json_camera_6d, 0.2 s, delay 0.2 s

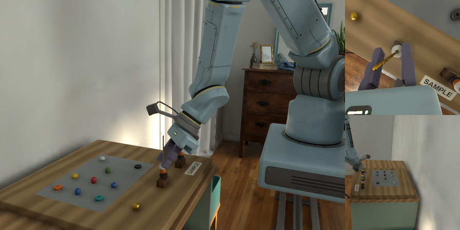R -24 105 718, -58 81 4, -28 -25 93, 30. Base. Camera 1144, 1 -96 -26
{"arm": {"position": [-0.024, 0.105, 0.718], "rotation": [-0.762, -0.527, -0.377, -0.282, -0.254, 0.925], "gripper": 0.030}, "base": [0.000, 0.000, 0.000]}

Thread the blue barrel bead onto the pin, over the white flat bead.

{"arm": {"position": [-0.028, 0.041, 0.702], "rotation": [-0.762, -0.527, -0.377, -0.282, -0.253, 0.925], "gripper": 0.030}, "base": [0.000, 0.000, 0.000]}
